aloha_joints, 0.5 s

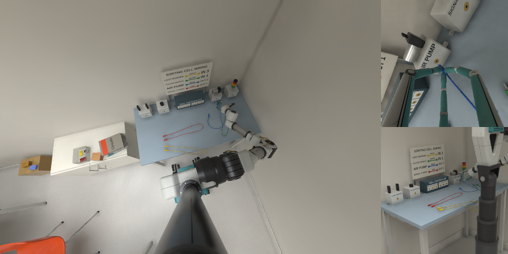R joints 3 61 -36 90 -2 -19 -110, 619 -486 50, 80 -1 -61, -61 1 -80, 7, tips 0 -15 200, 7 2 198, -7 2 198. Torso joints 479. Base. Camera 29 -27 1178, 35 -9 -93, -27 -96 -1
[0.046, 1.064, -0.635, 1.574, -0.041, -0.334, -1.924, 0.04, 0.000, -0.015, 0.200, 0.007, 0.002, 0.198, -0.007, 0.002, 0.198, 0.479, 0.000, 0.000, 0.000]

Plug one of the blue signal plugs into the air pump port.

[0.088, 1.055, -0.671, 1.548, -0.020, -0.332, -1.939, 0.03, 0.000, -0.015, 0.200, -0.005, 0.001, 0.194, 0.005, 0.000, 0.193, 0.479, 0.000, 0.000, 0.000]
